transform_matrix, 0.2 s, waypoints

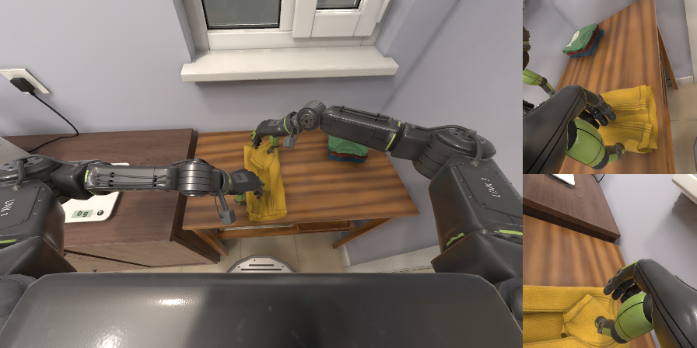R 521 -6 100, 2 16 -99, 45 88 15, 33, tips 15 23 124, 21 71 125, 4 72 125, -13 72 122, -27 74 109. L 329 33 82, -1 -5 -100, -54 84 -4, 34, tips 15 -22 124, 21 -71 126, 4 -71 126, -12 -71 121, -28 -74 109. Base. Head 0 57. Camera 93 0 597, 54 0 -84, 0 -100 0
right matrix: -0.892 0.451 0.018 0.521 0.448 0.880 0.159 -0.006 0.055 0.150 -0.987 0.100; gripper: 0.033; thumb: 0.015 0.023 0.124; index: 0.021 0.071 0.125; middle: 0.004 0.072 0.125; ring: -0.013 0.072 0.122; little: -0.027 0.074 0.109
left matrix: -0.840 -0.543 -0.008 0.329 -0.542 0.839 -0.047 0.033 0.033 -0.035 -0.999 0.082; gripper: 0.034; thumb: 0.015 -0.022 0.124; index: 0.021 -0.071 0.126; middle: 0.004 -0.071 0.126; ring: -0.012 -0.071 0.121; little: -0.028 -0.074 0.109
base: 0.000 0.000 0.000
head: 0.001 1.002

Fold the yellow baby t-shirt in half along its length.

right matrix: -0.765 0.643 0.027 0.480 0.636 0.747 0.194 -0.047 0.104 0.166 -0.981 0.098; middle: 0.004 0.071 0.125
left matrix: -0.658 -0.753 0.022 0.327 -0.749 0.651 -0.126 0.041 0.081 -0.100 -0.992 0.079; thumb: 0.015 -0.022 0.125
head: 0.007 1.000
